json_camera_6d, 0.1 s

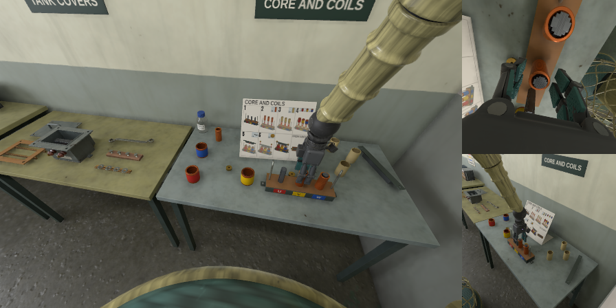R 279 75 707, -1 73 68, -19 67 -72, 56. Base. Camera 640, 0 -73 -68
{"arm": {"position": [0.279, 0.075, 0.707], "rotation": [0.981, 0.137, -0.135, -0.192, 0.667, -0.720], "gripper": 0.056}, "base": [0.000, 0.000, 0.000]}

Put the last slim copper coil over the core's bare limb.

{"arm": {"position": [0.277, 0.060, 0.693], "rotation": [0.981, 0.136, -0.135, -0.192, 0.667, -0.720], "gripper": 0.056}, "base": [0.000, 0.000, 0.000]}
